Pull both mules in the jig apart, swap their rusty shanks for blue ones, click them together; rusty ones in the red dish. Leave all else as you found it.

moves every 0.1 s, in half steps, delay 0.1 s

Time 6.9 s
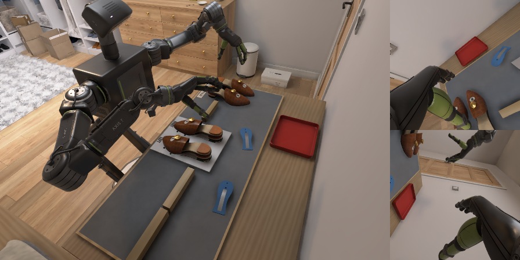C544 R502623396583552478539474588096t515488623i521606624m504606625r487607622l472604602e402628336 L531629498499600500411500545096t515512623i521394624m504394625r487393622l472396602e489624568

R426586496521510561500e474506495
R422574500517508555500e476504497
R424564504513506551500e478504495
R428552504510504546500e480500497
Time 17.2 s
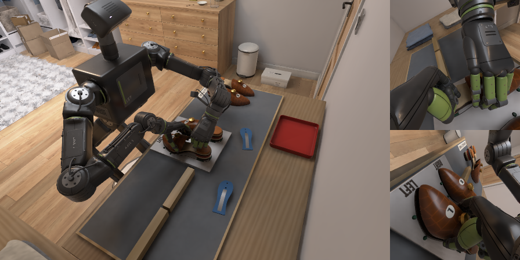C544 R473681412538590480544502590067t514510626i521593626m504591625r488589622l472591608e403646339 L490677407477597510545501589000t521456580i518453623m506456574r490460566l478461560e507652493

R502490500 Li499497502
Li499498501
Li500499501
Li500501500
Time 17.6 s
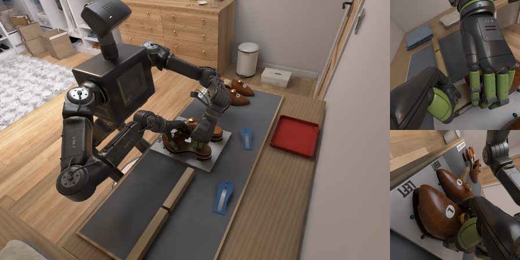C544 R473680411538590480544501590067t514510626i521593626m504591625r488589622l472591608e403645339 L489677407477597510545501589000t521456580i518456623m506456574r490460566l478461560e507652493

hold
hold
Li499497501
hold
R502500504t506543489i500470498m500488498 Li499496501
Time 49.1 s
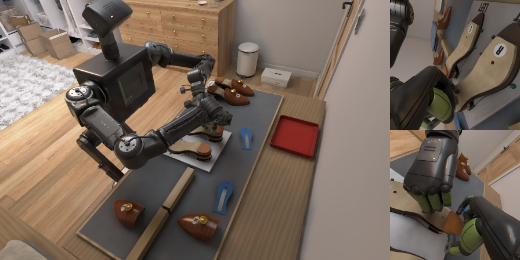C544 R514673417500600499545501589028t517518608i517577609m506545563r490543556l478542551e441635359 L502675435553581474545500589000t521456580i516439628m506456574r490460566l478461560e502656538

R521498401 Li501511497
R523502399 L496496502i501512497
R521512403e496500496 L496496498i501507498
R516540421e498510500 L491488486498500500500i501504499
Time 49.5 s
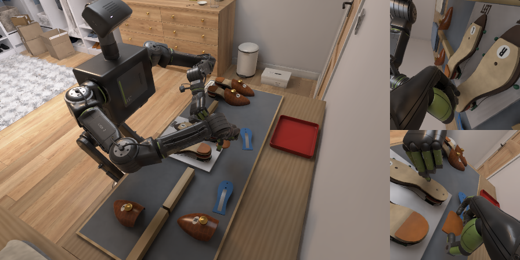C544 R519674396499600499545501589028t517518608i517577609m506545563r490543556l478542551e439635357 L502674435553581474545500589000t521456580i517451625m506456574r490460566l478461560e503655538

R511566445e502524506 L485480471i500502500
R505582474 L471482443
R502580492 L458488418
R498558500 L451494408502500502500
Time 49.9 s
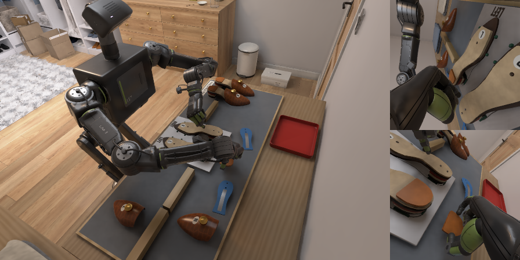C544 R521690388499600499545501590028t517518608i517577609m506545563r490543556l478542551e439642358 L496671424552581473545501589000t521456580i517454624m506456574r490460566l478461560e506657523

R498530502 L454494412
R498510502 L463504434
R498502502 L476512461
L489510485
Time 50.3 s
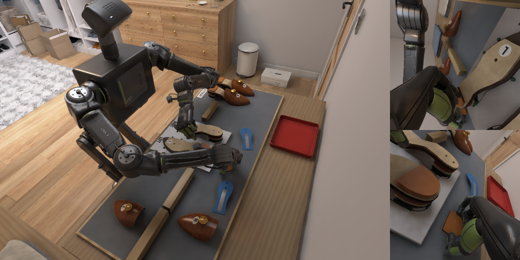C544 R521694388500600499545501589028t517519608i517578609m506545563r490543556l478542551e439644359 L489672409552582474545500589000t521456580i517454624m506456574r490460566l478461560e506659505

L498504498498502500500
L500500502
hold
R498498502
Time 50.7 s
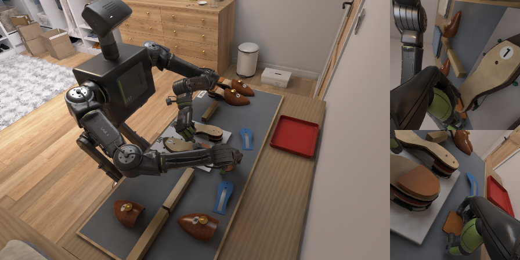C544 R521694388500600499545501589028t517518608i517578609m506545563r490543556l478542551e439644359 L488673408551581473545500589000t521456580i517454624m506456574r490460566l478461560e505660505

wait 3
Rt501518494i502480492
Rt500508498i500491498
Rt500499500i500501501
Rt500498500i501502503
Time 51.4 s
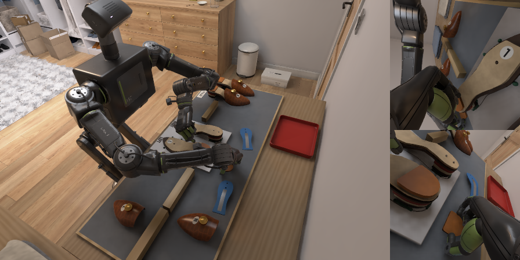C544 R521694388499600499545501589028t517518608i516577609m506545563r490543556l478542551e439644359 L488673408551581473545501589000t521456580i517454624m506456574r490460566l478461560e505660505

hold
R498486500
R498468502i500500501
R498440502t499498501i499499498m500499502r500499502l500499501
R496420504m500499506r500497503l500499503
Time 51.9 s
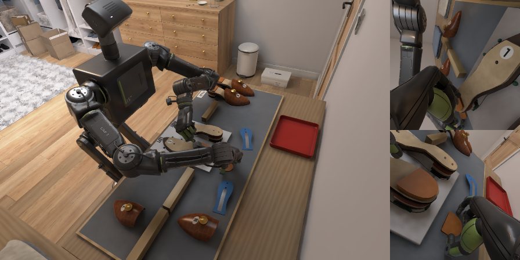C544 R521690388500600499545501589031t517516608i517579612m506545563r490543556l478542551e439641358 L488673408551581473545501589000t521456580i517454624m506456574r490460566l478461560e505660505

R489418515t499499500r500498506l500499504
R479428525i499501499m500500506r500499504l501498506
R477454529m500500505r500500503e491480488
R477480529m500500505r500500502l501500502e489486489
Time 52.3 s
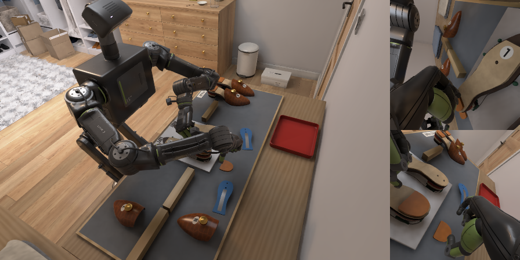C544 R518674392500600499545501589031t516515608i516579609m506544570r490541561l478540556e438635355 L488673408551581473545501589000t521456580i517454624m506456574r490460566l478461560e505660505

R464494532r500500502l500500502e481500483
R446496535r500500502e467508474
R427498528r500500502e456506466
R421500518r500500502
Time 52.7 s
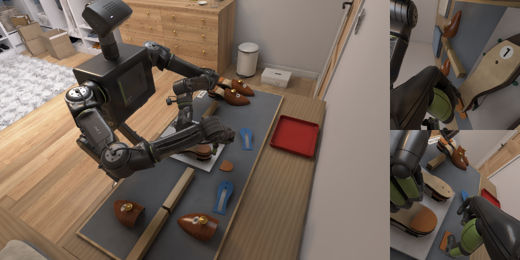C544 R511673398500600499545501589031t516515608i516579609m506544574r490541564l478540558e433635352 L488673408551581473546501589000t521456580i517454624m506456574r490460566l478461560e505660505

R438510507
R466520504r500500501l501500501
R486518503
hold
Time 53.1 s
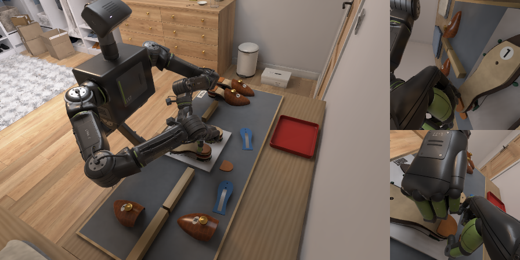C544 R498676400500600499545501589031t516515608i516579609m506544574r490541566l479539559e424638346 L488673408552581473545500589000t521456580i517454624m506456574r490460566l478461560e505660505

hold
hold
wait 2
R498496504
hold
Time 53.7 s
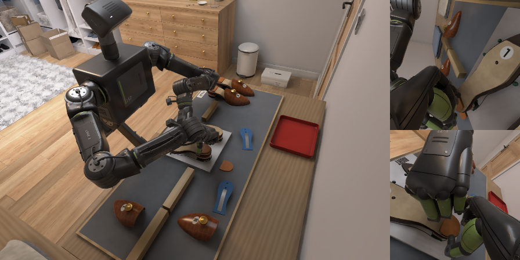C544 R498676400500600499545501589031t516515608i516579609m506544574r490541566l479540560e424638346 L488673408552581473545500589000t521456580i517454624m506456574r490460566l478461560e505660505

hold
hold
R498510502t500500499i500500499 L502512502502500500500
R498522502 L504524502502498500500
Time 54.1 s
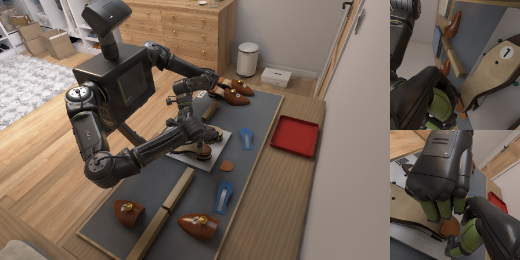C544 R498677400500600499545501589031t516515608i516579609m506544574r490541566l479540560e424638346 L489674408551582474546500589000t521456580i517454624m506456574r490460566l478461560e505660505

R498522502 L502526502
R498514500 L500520502
R498506500 L498518502
L498524504
